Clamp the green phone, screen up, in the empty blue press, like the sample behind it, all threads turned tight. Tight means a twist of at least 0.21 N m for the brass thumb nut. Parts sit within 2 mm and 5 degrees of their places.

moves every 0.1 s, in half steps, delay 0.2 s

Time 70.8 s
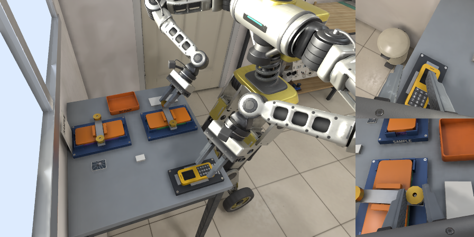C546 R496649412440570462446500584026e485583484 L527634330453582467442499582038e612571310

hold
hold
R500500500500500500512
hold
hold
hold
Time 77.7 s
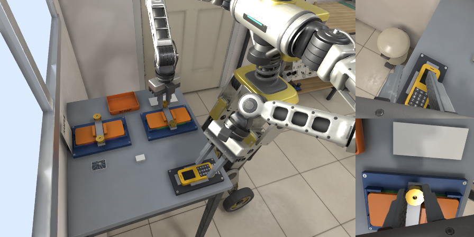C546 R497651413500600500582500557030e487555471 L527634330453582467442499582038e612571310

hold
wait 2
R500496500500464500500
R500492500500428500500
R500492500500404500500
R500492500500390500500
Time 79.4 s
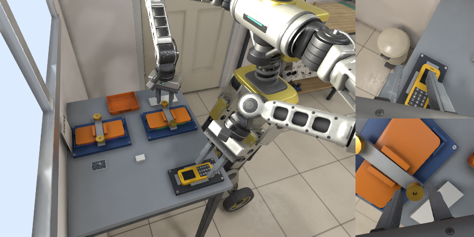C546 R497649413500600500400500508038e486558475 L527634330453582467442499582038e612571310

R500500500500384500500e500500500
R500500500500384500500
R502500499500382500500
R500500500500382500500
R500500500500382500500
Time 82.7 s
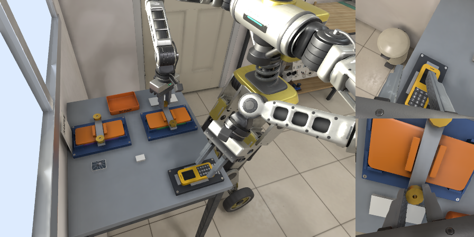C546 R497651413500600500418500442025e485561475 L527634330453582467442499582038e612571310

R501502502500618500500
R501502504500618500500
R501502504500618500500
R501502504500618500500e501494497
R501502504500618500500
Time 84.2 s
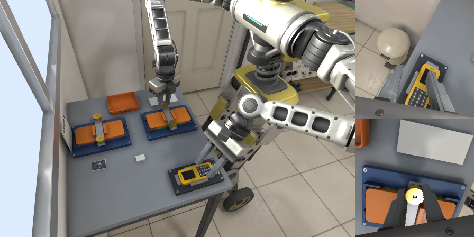C546 R497651413500600500579500561025e486557473 L527634330453582467442499582038e612571310

hold
hold
R498498501
hold
hold
R500500500
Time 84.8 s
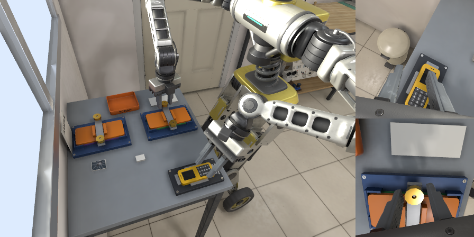C546 R497651413500600500582500557038e486557473 L527634330453582467442499582038e612571310

hold
R500500500500494500500
R500496500500464500500
R500492500500430500500
R500492500500406500500
R500494500500390500500e499500504
R500496500500384500500
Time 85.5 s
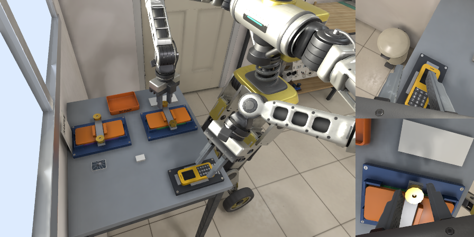C546 R497650414500600500556500583038e486558474 L527634330453582467442499582038e612571310

R500498500500382500500
R500500500500382500500e500502500
R500502500500382500500
R500500500500382500500
R500500500500382500500
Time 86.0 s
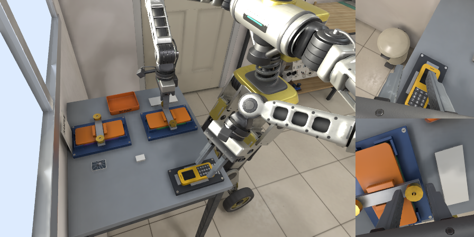C546 R497649413500600500452500588038e486558475 L527634330453582467442499582038e612571310

R500500500500382500500
R500500500500382500500e500500500
R500500500500382500500
R500500500500382500500
R500500500500382500500
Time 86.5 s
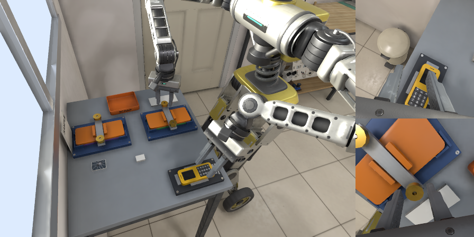C546 R497649413500600500400500496038e485560476 L527634330453582467442499582038e612571310

R500500500500382500500
R500500500500384500500e500500500
R500500500500384500500
R500498500500382500500
R500500500500382500500
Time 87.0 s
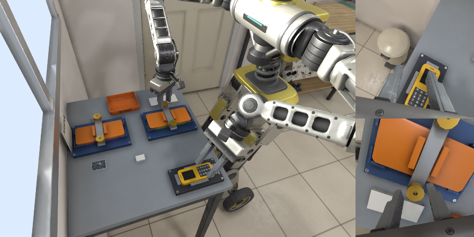C546 R497649414500600500459500409038e485561476 L527634330453582467442499582038e612571310

R500500500500382500500e500498500
R500500500500382500500
R500502500500382500500
R500506500500386500500
R500508500500402500500
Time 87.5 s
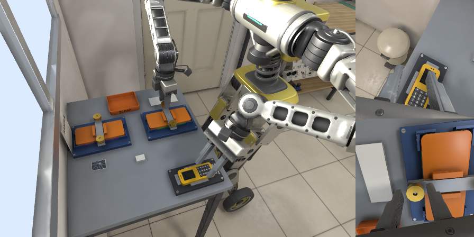C546 R497649413500600500564500423038e485562477 L527634330453582467442499582038e612571310

R500508500500424500500
R500504500501454502500
R500502500501482502462e502494493
R500500500500496500500
hold
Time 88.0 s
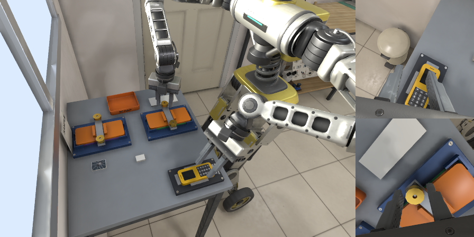C546 R497651414500600500598500482038e485563476 L527634330453582467442499582038e612571310

hold
hold
hold
hold
hold
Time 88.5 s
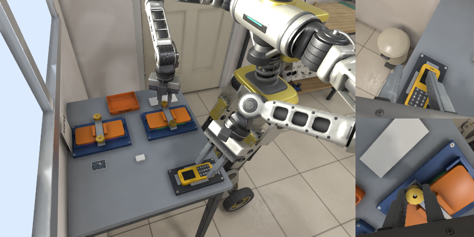C546 R497651414500600500598500482025e485562476 L527634330453582467442499582038e612571310

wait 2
R500502500500534500500
R500502500500572500500
R500502500500598500500
R500502500500612500500e501498496
R500502500500616500500
R498502501500618500500
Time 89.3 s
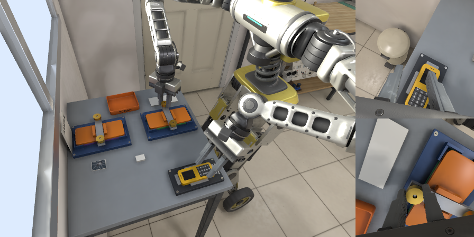C546 R497651413500600500574500432025e485562476 L527634330453582467442499582038e612571310

R498502501500618500500
R498502501500618500500e500498500
R498502501500618500500
R499502503500618500500
R499502503500618500500e501496497
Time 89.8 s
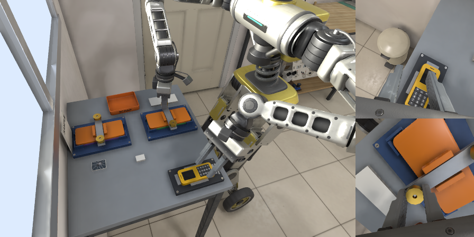C546 R497651413500600500472500404025e485562476 L527634330453582467442499582038e612571310

R499502503500618500500
R499502503500618500500
R499502504500618500500
R499502504500618500500e500496500
R501502504500618500500
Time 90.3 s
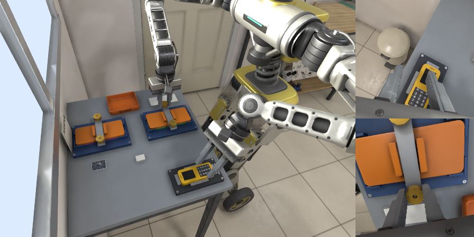C546 R497651413500600500402500482025e485562476 L527634330453582467442499582038e612571310

R501502504500618500500
R501502504500618500500
R501502504500618500500e501494497
R501502504500618500500
R503502503500618500500
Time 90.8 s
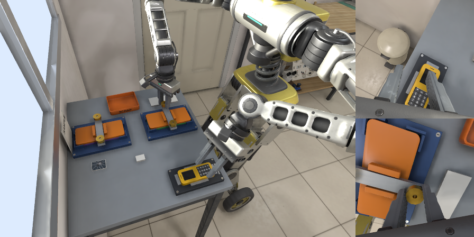C546 R497651413500600500440500580025e485561475 L527634330453582467442499582038e612571310

R503502503500618500500
R503502501500618500500e502496493
R503502501500614500500
R503502501500598500500
R503502501500576500500
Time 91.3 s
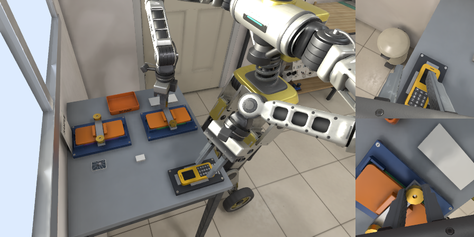C546 R497651413500600500545500589025e485560475 L527634330453582467442499582038e612571310

R503502501500544500500
R502502499500518500513
hold
hold
R500500500500500500500
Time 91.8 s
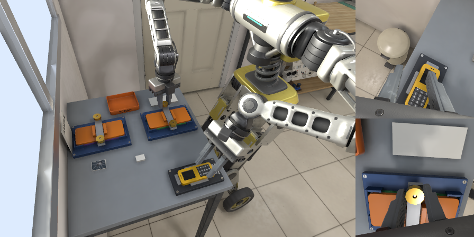C546 R497651413500600500582500558038e485560475 L527634330453582467442499582038e612571310

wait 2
R500496500500464500500
R500492500500426500500e501494502
R500490500500402500500e501494502
R500492500500390500500e499498504
R500496500500384500500e499500504
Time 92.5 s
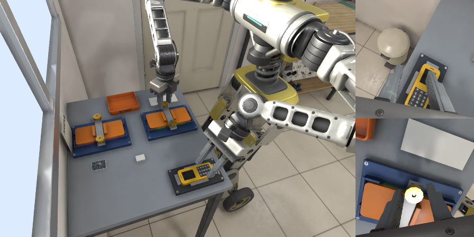C546 R497650413500600500547500588038e485559475 L527634330453582467442499582038e612571310

R500500500500382500500
R500500500500382500500
R500500500500382500500
R500500500500382500500
R500500500500382500500e500498500
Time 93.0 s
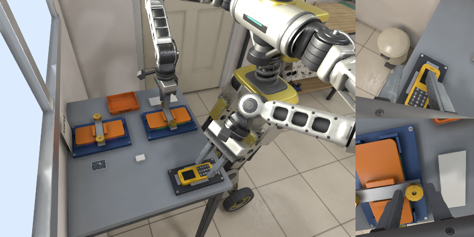C546 R497649413500600500442500582038e485561476 L527634330453582467442499582038e612571310

R500500500500382500500
R500500500500382500500
R500500500500384500500
R500500500500384500500
R500500500500382500500e500498500
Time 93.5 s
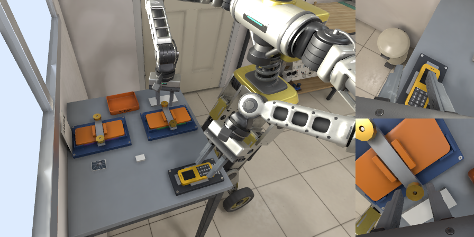C546 R497649413500600500401500485038e485561476 L527634330453582467442499582038e612571310

R498500501500382500500
R498498501500382500500
R500500500500382500500
R500500500500382500500
R500500500500382500500e500498500
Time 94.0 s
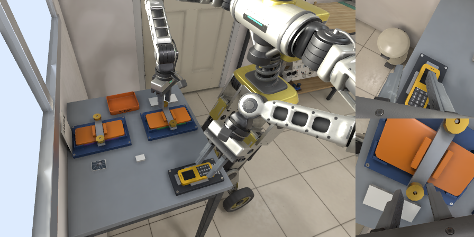C546 R497649414500600500470500405038e485562477 L527634330453582467442499582038e612571310

R500500500500382500500
R502500499500382500500
R500504500500382500500
R500506500500386500500e501500496
R500506500500402500500
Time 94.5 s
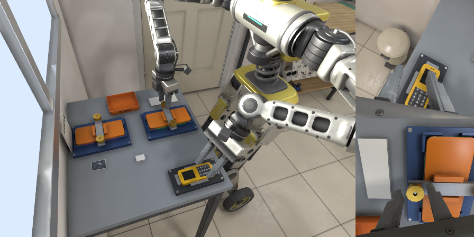C546 R497650414500600500572500431038e485563477 L527634330453582467442499582038e612571310

R499506498500424500500
R500506500500456500500
R500502500500482500462
R500500500500494500500
hold
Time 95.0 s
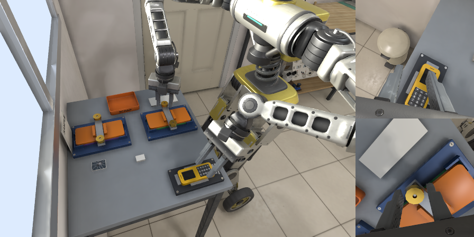C546 R497651413500600500599500483036e485563477 L527634330453582467442499582038e612571310

hold
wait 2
R500500500500536500500
R500500500500574500500
R500500500500598500500
R500500500500610500500e501494497
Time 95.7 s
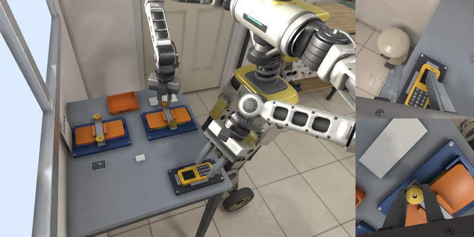C546 R497651413500600500594500466025e485564477 L527634330453582467442499582038e612571310

R500500500500616500500
R500500500500618500500
R498500501500618500500
R498500501500618500500
R499500503502620499500e500496500
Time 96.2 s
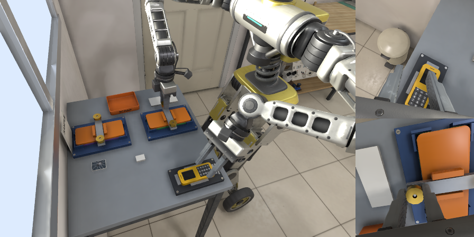C546 R497651413500600500517500401025e485563476 L527634330453582467442499582038e612571310

R499500503502620499500
R499500503500618500500
R499500503500618500500
R499500503502618499500e500498500
R499500503500618500500
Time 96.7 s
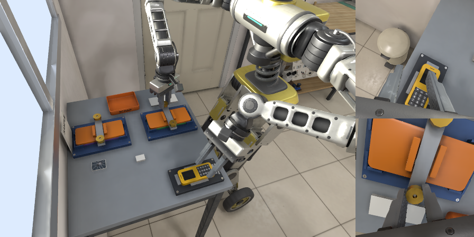C546 R497651413500600500419500441025e485563476 L527634330453582467442499582038e612571310

R501500502500618500500
R501500504500618500500e500496500
R501500504500618500500
R501500504499618498500
R501500504499618498500e501496497
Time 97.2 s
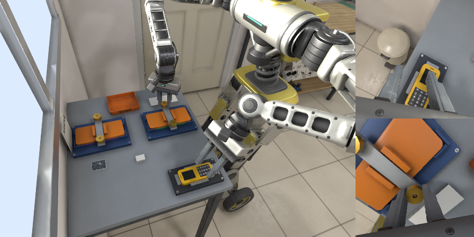C546 R497651413500600500412500547025e485563476 L527634330453582467442499582038e612571310

R501502504500618500500
R503502501500618500500
R503502501500618500500
R503502501500618500500
R503502501500616500500e500496500
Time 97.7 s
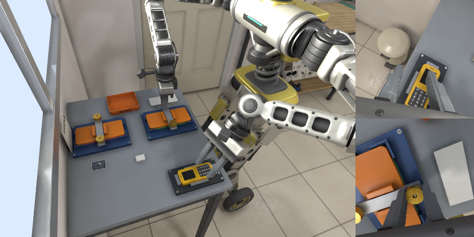C546 R497651413500600500503500600025e485563476 L527634330453582467442499582038e612571310

R503502501500598500500
R503502501500576500500
R503500501500546500500
R502500499500518500513
R502500499500504500500
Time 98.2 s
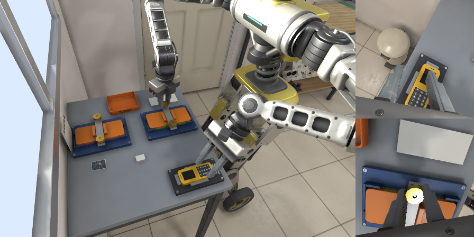C546 R497651413500600500579500561025e485562476 L527634330453582467442499582038e612571310

R500500500
hold
hold
R500500500
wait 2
R500496500500464500500
R500492500500428500500
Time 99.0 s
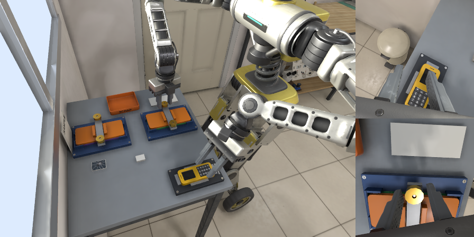C546 R497651413500600500582500557038e485562476 L527634330453582467442499582038e612571310

R500492500500404500500
R500494500500390500500e501494502
R500496500500382500500
R500498500500382500500
R500500500500382500500
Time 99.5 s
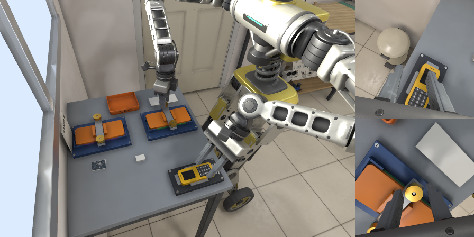C546 R497650413500600500506500600038e485562476 L527634330453582467442499582038e612571310

R500500500500382500500e500498500
R500500500500382500500
R500500500500382500500
R498500501500382500500
R500500500500382500500
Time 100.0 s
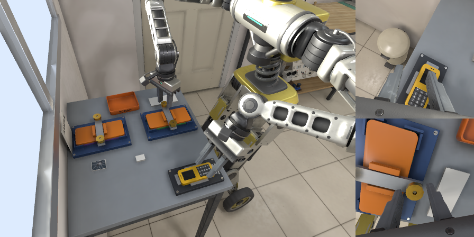C546 R497649413500600500413500549038e485562477 L527634330453582467442499582038e612571310

R500500500500384500500e500500500
R500500500500384500500
R500500500500382500500
R500500500500382500500e500500500
R500500500500382500500
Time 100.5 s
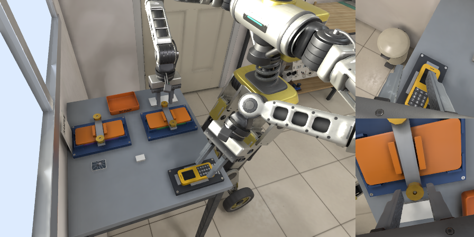C546 R497649413500600500417500444038e485563477 L527634330453582467442499582038e612571310

R500498500500382500500
R500500500502382499500
R500500500502382499500e501496496
R500500500500382500500
R500500500500382500500
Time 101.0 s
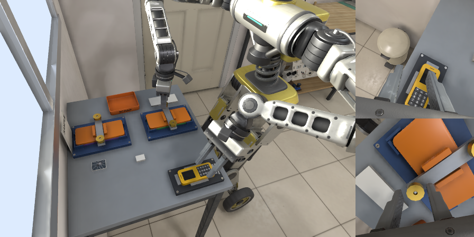C546 R497649413500600500513500401038e485563477 L527634330453582467442499582038e612571310

R500504500500382500500
R500506500500386500500
R500506500500402500500e501502496
R500506500500424500500
R500504500500456500500
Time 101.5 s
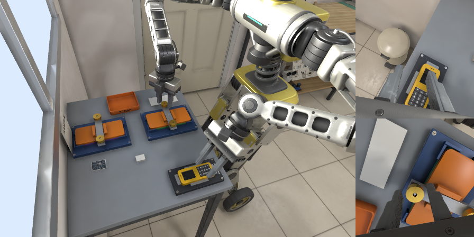C546 R497650413500600500593500462038e485564477 L527634330453582467442499582038e612571310

R500502500500482500462
hold
hold
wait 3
R500502500500544500500
R500502500500590500500
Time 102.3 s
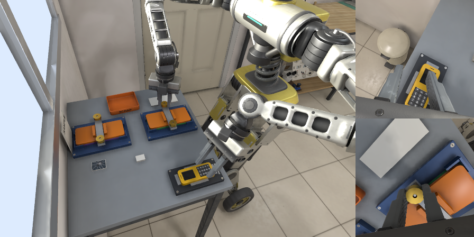C546 R497651414500600500598500482025e485564477 L527634330453582467442499582038e612571310

R500502500500608500500e500496500
R500500500500610500500
R500500500500610500500
R498500501500610500500
R498500501500608500500e500500500
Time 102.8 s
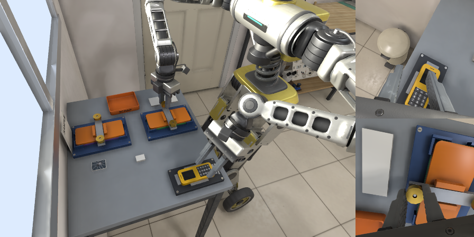C546 R497651413500600500552500415025e485564477 L527634330453582467442499582038e612571310

R498500501500608500500
R498500501500610500500
R499500503500610500500e501496497
R499500503500610500500
R499500503500610500500
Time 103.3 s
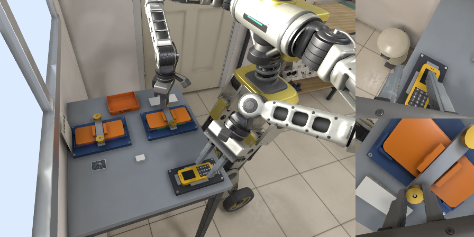C546 R497651413500600500454500411025e485564476 L527634330453582467442499582038e612571310

R499500503500608500500
R499500504500606500500
R499500504500598500500
R499500504500586500500e500496500
R501500504500574500500
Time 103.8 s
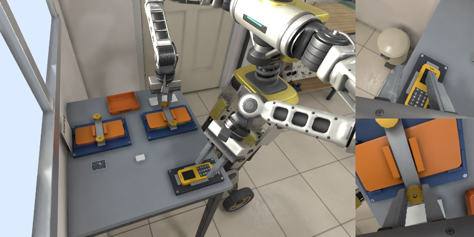C546 R497651413500600500400500492025e485565477 L527634330453582467442499582038e612571310

R501500504500564500500
R501500504500560500500
R501500504500556500500
R501500504500556500500
R501500504500556500500
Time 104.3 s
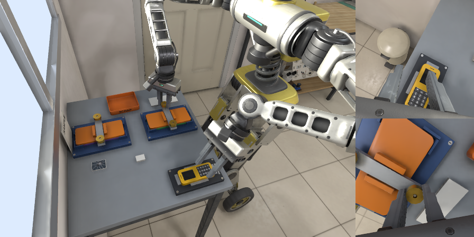C546 R497651413500600500415500553025e485564477 L527634330453582467442499582038e612571310

R501500504502556499500e500494500
R503500503502556499500
R503500503502558499500
R503500503500558500500
R503500503500554500500
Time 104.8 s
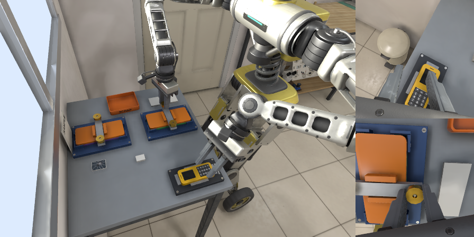C546 R497651413500600500451500587025e485564477 L527634330453582467442499582038e612571310

R503500501502546499500
R503500501501530497500
hold
R499500503500506500500
hold
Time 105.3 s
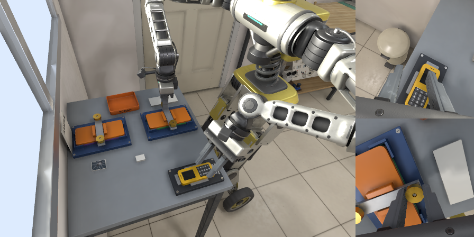C546 R497651413500600500484500599026e485565477 L527634330453582467442499582038e612571310

R499500503500504500512
hold
R500500500
hold
R499498498500496500500
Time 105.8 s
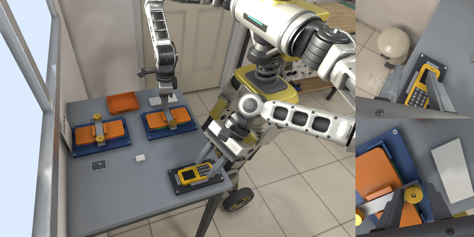C546 R497651414500600500486500599038e484565477 L527634331453582467442499582038e612571310

R500492500500476500500
R501486497500450500500
R503484495500424500500e501486497
R503484491500406500500e502486493
R505488482500398500500e503492484
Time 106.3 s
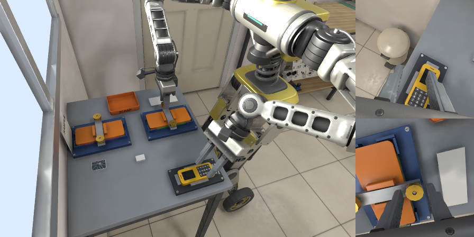C546 R497649413500600500453500588038e485563477 L527634330453582467442499582038e612571310

R507492477500396500500
R510498472500394500500
R512500471498394501500
R512502471500394500500
R509502470500392500500
